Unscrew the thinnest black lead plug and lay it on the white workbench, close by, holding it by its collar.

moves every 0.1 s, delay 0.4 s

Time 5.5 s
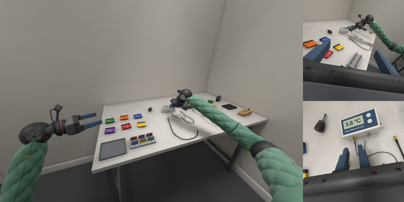C524 R547607456469577556593514533022e646605339 L434573362577508564564486425110e374669255

Re506475503
Re504476504
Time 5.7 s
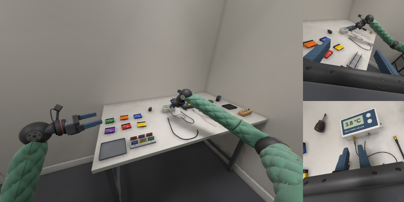C524 R547607456469577556593514533022e649599339 L434573362577509564564486425110e374669255

Re504474504
Re503475504
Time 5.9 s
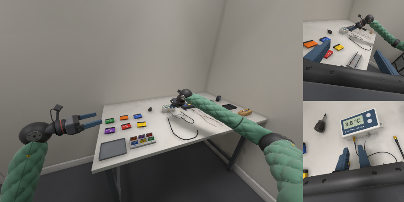C524 R547608456469577556593514533022e651594339 L434573362577508564564486425110e374670255

Re501478504
Re500480504
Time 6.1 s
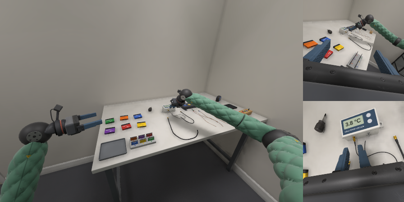C524 R547607456469577556593514533022e653588339 L434573362577508564564486425110e374670255

Re500478504
Re500477504
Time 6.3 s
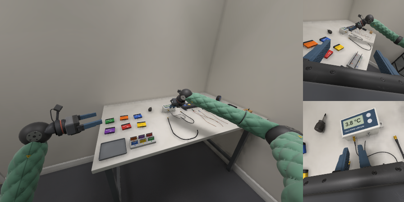C524 R547607456469577556593514533022e655582339 L434573362577508564564486425110e374669255

Re499478504
Re498480504
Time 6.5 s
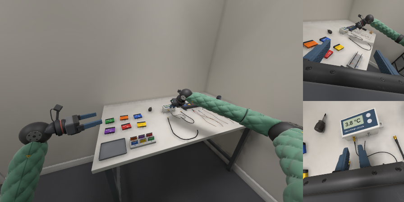C524 R547608456469577556593514533022e656578339 L434573362577508564564486425110e374670255

Re498478504
hold
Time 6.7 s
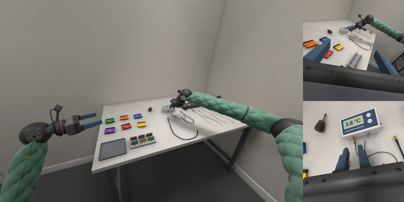C524 R547608456469577556593514533022e656573339 L434573362577508564564486425110e374670255

hold
hold
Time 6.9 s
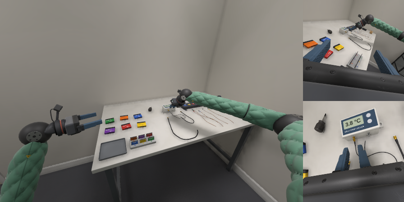C524 R547608456469577556593514533022e657568339 L434573362577508564564486425110e374670254

hold
hold
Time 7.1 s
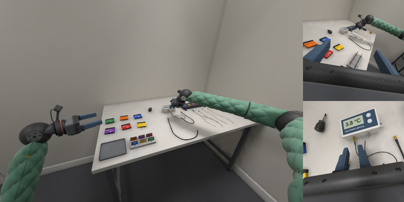C524 R547607456469577556593514533022e657564339 L434573362577508564564486425110e374669255

R501500501497500505500
R502504504494499511500
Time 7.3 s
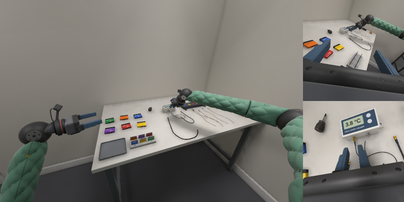C524 R547607456469577556593514533022e657564339 L434573362577509564564486425110e374669255

R503508507491498518500
R503510509489498523500
R502511509488498525500
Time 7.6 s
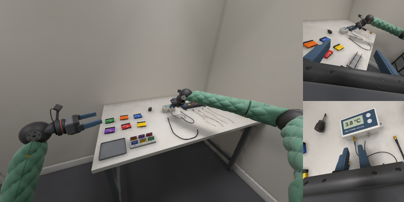C524 R547607456468577555593514534022e657564339 L434573362577509564564486425110e374669255

R499511508487498525500e494522503
R496511507487498525500e491525505
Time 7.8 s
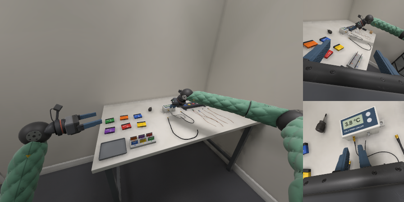C524 R547608457463577552592522533022e658565339 L434573362577508564564486425110e374669255

R495509506488498525500
R495508505489498523500
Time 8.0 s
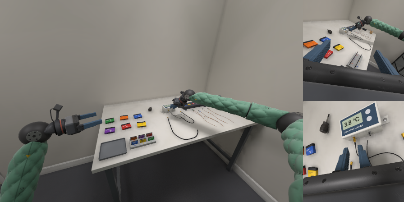C524 R548611459447573544585543531022e658570337 L434573362577509564564486425110e374669255

R495505503491499519500
R495503501493499514500
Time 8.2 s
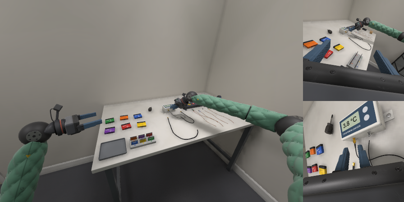C524 R548614461434566536575560528022e657574338 L434573362577509564564486425110e374669255

R495501500496499510500
hold
